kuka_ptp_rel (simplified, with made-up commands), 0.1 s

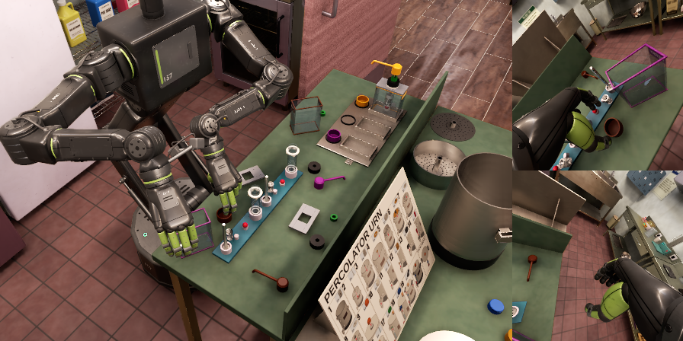R joints 106 67 -94 98 -112 76 -126, 542 -399 262, 1 0 -100, 93 -37 1, 50, tips 15 14 124, 21 79 125, 4 80 125, -12 80 122, -27 82 109. L joints 71 -5 -89 90 35 -84 76, 427 -175 84, 0 0 -100, -94 33 0, 62, tips 15 -9 125, 24 -85 125, 7 -86 126, -10 -40 66, -22 -39 59. Torso joints 394. Base. Camera 1033 -721 1066, -45 52 -73, 76 65 -1

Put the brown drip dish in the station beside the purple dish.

R: PTP_REL {A1 -0.06, A2 0.04, A3 -0.03, A4 0.03, A5 -0.04, A6 -0.08, A7 0.02}
R: GRIP(50.6)
L: PTP_REL {A1 -0.81, A2 -0.02, A3 -0.61, A4 -0.54, A5 -0.82, A6 0.72, A7 0.18}
L: GRIP(62.4)
